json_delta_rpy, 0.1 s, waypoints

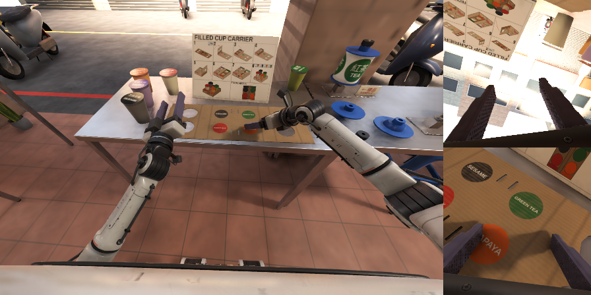R 669 -149 820, 62 38 -69, 52 -86 -1, 108. L 603 188 967, 99 2 12, 4 88 -47, 70. Base. Camera 145 2 1265, 64 2 -77, 3 -100 0

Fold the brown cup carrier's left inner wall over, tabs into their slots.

{"right": {"position": {"x": -2.8, "y": -0.4, "z": -13.3}, "rotation": {"roll": 1.0, "pitch": 2.3, "yaw": 0.5}, "grip": 0.84}, "left": {"position": {"x": -1.8, "y": 28.2, "z": -22.4}, "rotation": {"roll": -10.2, "pitch": 17.2, "yaw": -12.7}}}
